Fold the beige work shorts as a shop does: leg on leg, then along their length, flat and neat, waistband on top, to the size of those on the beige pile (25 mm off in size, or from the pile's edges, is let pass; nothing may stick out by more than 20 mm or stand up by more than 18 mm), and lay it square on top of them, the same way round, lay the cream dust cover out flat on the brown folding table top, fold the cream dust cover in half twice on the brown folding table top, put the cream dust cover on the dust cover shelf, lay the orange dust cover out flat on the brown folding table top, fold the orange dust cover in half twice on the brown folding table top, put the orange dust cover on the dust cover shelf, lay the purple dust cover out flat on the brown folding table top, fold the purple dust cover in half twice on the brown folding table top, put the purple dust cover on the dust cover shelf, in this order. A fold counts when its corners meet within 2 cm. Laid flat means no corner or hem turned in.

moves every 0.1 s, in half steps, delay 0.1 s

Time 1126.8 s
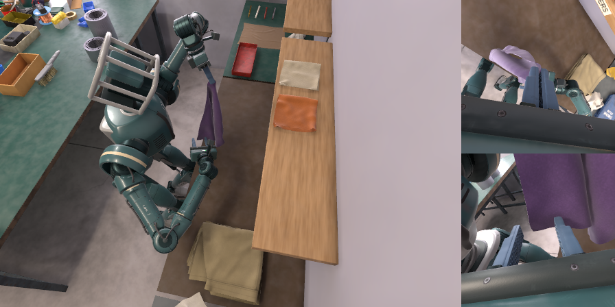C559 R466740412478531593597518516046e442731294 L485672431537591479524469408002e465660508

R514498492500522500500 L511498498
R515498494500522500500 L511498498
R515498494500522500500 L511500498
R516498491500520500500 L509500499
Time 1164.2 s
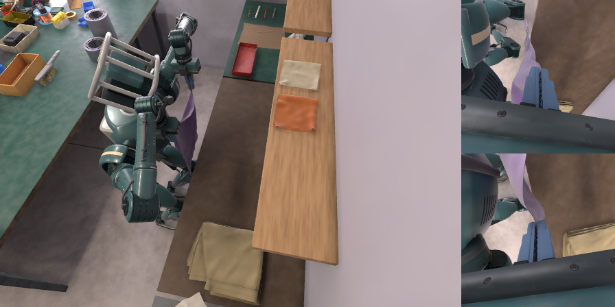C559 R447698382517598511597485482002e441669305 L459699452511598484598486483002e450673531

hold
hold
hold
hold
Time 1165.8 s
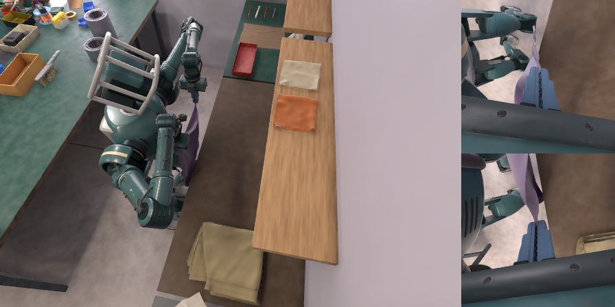C559 R450724382501600507598500483002e449680303 L462724453498600493599500483002e457680531

R533544493 L534544494
R534540492497500499500 L535540493503500498500
R535540493497500499500 L535540493e516502488
R537540492497500499500 L538540494503500498500
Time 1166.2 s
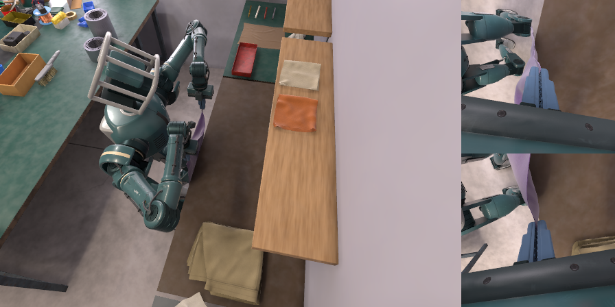C559 R458734380501600504599500483002e452686303 L470733452499600496599500483002e461681529

R540538493497500499500 L540538493
R542536492497500499500 L540538493502500499500
R542538492 L540538493502500499500
R542536492497500499500 L542536492502500499500
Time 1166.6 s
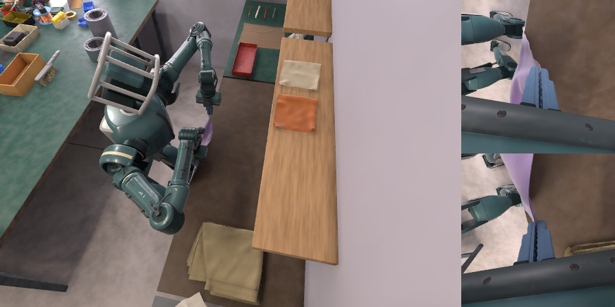C559 R467742379500600502599500483002e454692303 L479742450499600497599500483002e467683526

R541536490496500500500e509514504 L542534492503500498500
R541534490e507512505 L540536493
R542534492498500501500 L539536491502500499500
R543534494 L541534490
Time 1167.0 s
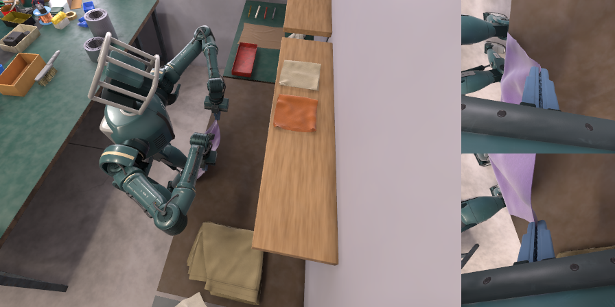C559 R476750377500600500599500483002e456696304 L488750449500600499599500483002e472686522

R543534494 L543534491502500499500e521504481
R542534492499500498500 L543534491e520504479
R543534491 L543532491e520508482
R543534491 L544530493e520512482
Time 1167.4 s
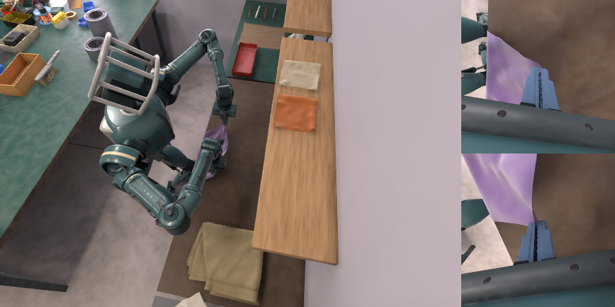C559 R485758376500600499599500483002e458700305 L497757447500600500599500483002e477687518

R543532491 L546530492e520512482
R544530493 L546530492e520514479
R546528492 L546530492e519512480
R546528492 L546530492
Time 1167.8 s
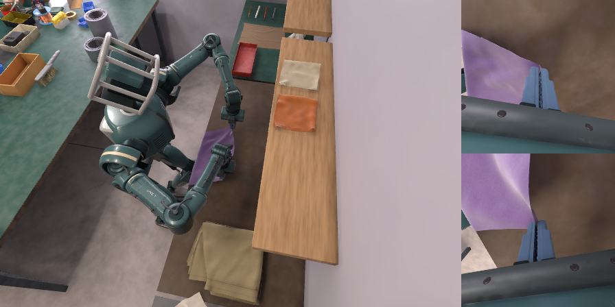C559 R495764374500600499599500483002e461704307 L507764445500600500599500483002e481690513

R546528492 L546528492
R548528491 L546526492
R548528491 L548526491
R548526491 L548524491
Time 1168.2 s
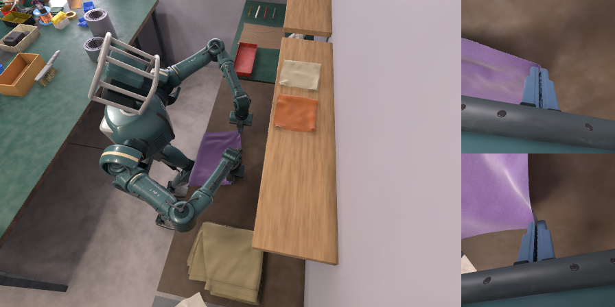C559 R506771372500600499599500483002e464708311 L518770444500600500599500483002e486694508

R548526491 L549524493
R548524491 L549524493e516510472
R550524490 L551524492
R551522492e517504525 L551522492
